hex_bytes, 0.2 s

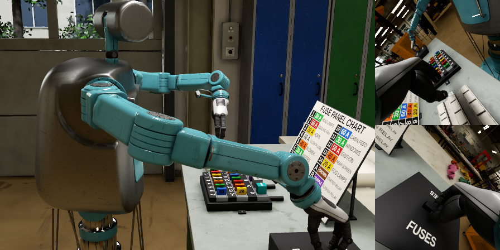R 310 485 836, 0 100 0, 100 0 7, 12, tips 15 34 124, 21 60 126, 4 61 125. L 120 411 1527, 1 100 -9, -7 9 99, 35, tips 15 -22 124, 21 -71 125, 5 -72 125. Base. Camera 559, 0 24 97, 100 -1 0

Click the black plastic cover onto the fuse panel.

8297856EA800800800FFF800800800800800800800800800800800800800800800A34800800800800800800800800800800800800
